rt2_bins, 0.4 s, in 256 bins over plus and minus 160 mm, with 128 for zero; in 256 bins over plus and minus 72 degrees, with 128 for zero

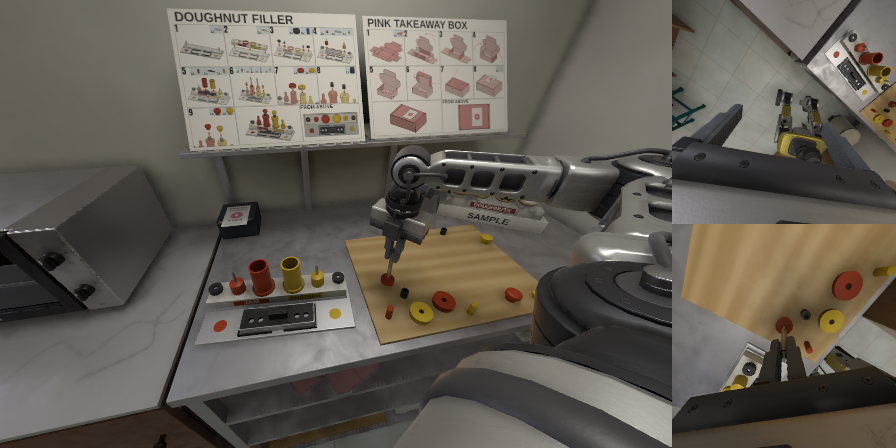R 325 -382 129, 0 0 -100, -96 -28 0, 9. L 330 200 468, 0 0 -100, 0 -100 0, 110. Base. Head -38 36. Camera 109 -53 485, 64 -49 -59, -61 -79 0

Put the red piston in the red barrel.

0 152 166 172 128 128 146 255 128 128 128 128 128 128 0 128 128 128 128 128
